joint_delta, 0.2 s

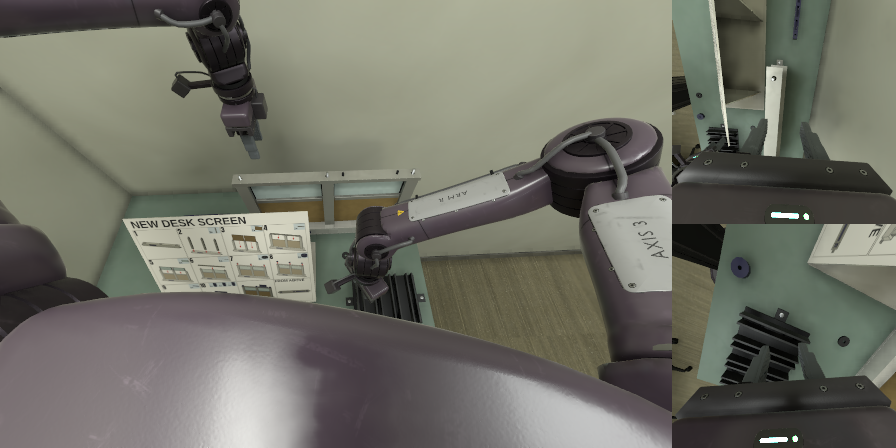R joints 85 7 -127 106 -55 -15 53, 309 -20 92, 0 -1 -100, 74 68 -1, 41. L joints 124 45 -126 98 -76 21 62, 505 272 356, 0 0 -100, 97 24 0, 46. Torso joints 940. Base. Camera 121 15 772, 47 9 -88, 19 -98 0

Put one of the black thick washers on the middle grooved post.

R465464492468511484488500 L500498501500500500501500 B500500500
